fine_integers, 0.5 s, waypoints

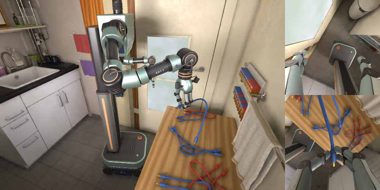R 442 -453 1118, 4 1 -100, 53 -85 1, 9, tips 0 -13 144, 12 12 147, -12 15 146. L 273 255 891, 0 0 -100, 25 -97 0, 126, tips 0 75 145, 12 -74 147, -12 -74 147. Base. Camera 305 -1057 1523, -8 86 -51, 100 9 -2
44185,-45265,111781,-30171,-8681,-717,904,0,-1282,14399,1151,1186,14654,-1151,1477,14565,27272,25471,89145,-31156,-3940,-37,12610,0,7514,14545,1151,-7408,14653,-1151,-7408,14653,0,0,0

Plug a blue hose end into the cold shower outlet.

42911,-46278,110195,-30191,-8819,-71,0,0,1018,13199,1151,-814,13654,-1151,-323,13765,27245,25447,89160,-31166,-3942,-42,12610,0,7516,14544,1152,-7409,14653,-1152,-7409,14653,-3,10,3
